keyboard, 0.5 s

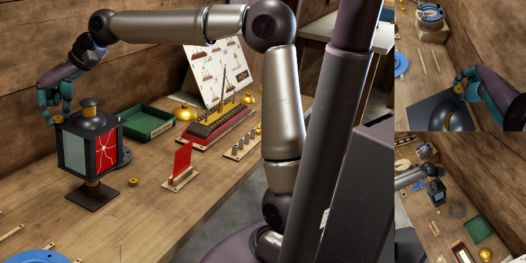R -288 434 857, 0 100 0, -99 0 -15, 4, tips -1 33 125, 31 59 126, 7 44 70, -9 39 64, -21 40 56. Camera 665, 4 46 89, 100 -8 0

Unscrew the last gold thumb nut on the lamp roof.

> z5 thumb 16 2 -1 index -14 -2 -2
